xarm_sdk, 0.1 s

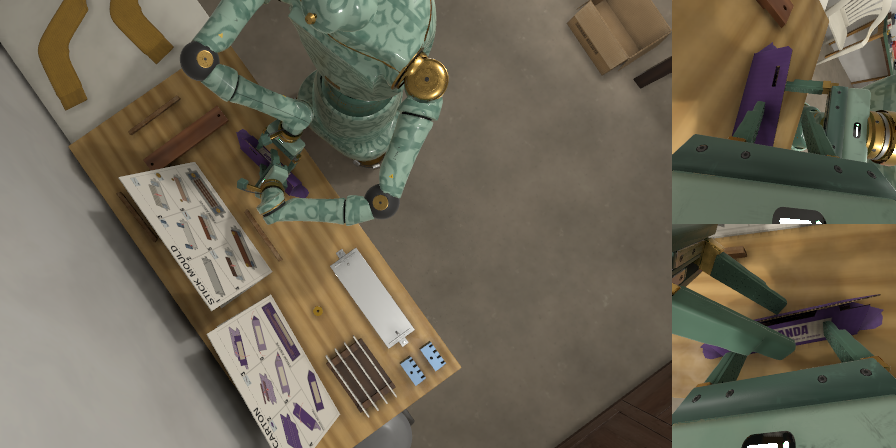R 449 6 40, 59 -6 -81, -9 -100 1, 104. L 468 5 77, -48 -59 -65, -83 6 56, 53. Base. Camera 559 317 1528, -5 -3 -100, -62 78 1
right.set_servo_cartesian([449.0, 5.6, 40.4, 179.4, -36.1, -4.6])
right.set_gripper_position(803)
left.set_servo_cartesian([467.5, 4.8, 76.9, 139.4, -31.0, -70.6])
left.set_gripper_position(406)
base.move(0.0, 0.0, 0.0)

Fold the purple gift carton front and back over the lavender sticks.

right.set_servo_cartesian([448.7, 5.1, 41.0, 179.3, -36.1, -4.6])
left.set_servo_cartesian([464.5, 4.6, 76.4, 139.3, -31.0, -70.6])
left.set_gripper_position(405)
base.move(0.1, -0.3, 0.0)
